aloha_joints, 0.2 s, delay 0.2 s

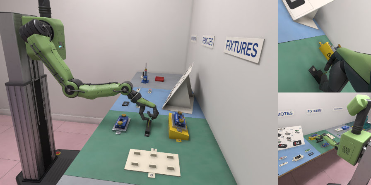R joints 30 6 70 -52 -14, 685 -230 20, 18 -24 -95, 98 16 15, 4, tips 17 33 107, 18 61 108, 7 43 74, -10 40 66. Torso joints 710. Base. Camera 646 -1129 475, -3 95 -31, 100 4 4
[0.525, 0.097, 1.217, -0.916, -0.246, 0.04, 0.017, 0.033, 0.107, 0.018, 0.061, 0.108, 0.007, 0.043, 0.074, -0.010, 0.040, 0.066, 0.710, 0.000, 0.000, 0.000]

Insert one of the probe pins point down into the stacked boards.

[0.525, 0.095, 1.217, -0.916, -0.247, 0.00, 0.017, 0.037, 0.107, 0.019, 0.052, 0.108, 0.007, 0.043, 0.075, -0.010, 0.040, 0.065, 0.710, 0.000, 0.000, 0.000]
